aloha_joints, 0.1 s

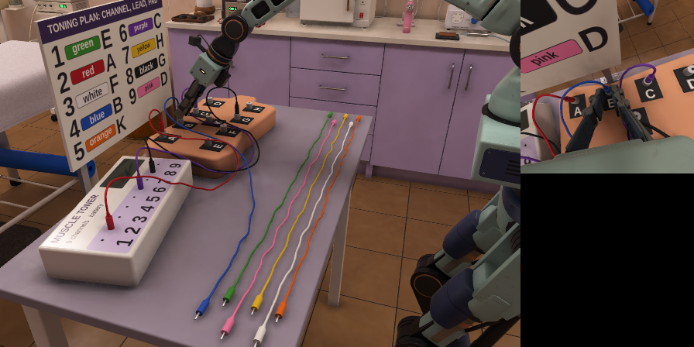R joints 8 60 16 67 -20 19 9, 819 35 108, 58 9 -81, 9 -100 -4, 19. Torso joints 386. Base. Camera 133 965 549, 38 -78 -49, -90 -44 -1
[0.133, 1.050, 0.278, 1.176, -0.356, 0.334, 0.159, 0.14, 0.386, 0.000, 0.000, 0.000]

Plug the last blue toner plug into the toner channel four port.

[0.125, 1.018, 0.264, 1.208, -0.357, 0.335, 0.170, 0.14, 0.386, 0.000, 0.000, 0.000]
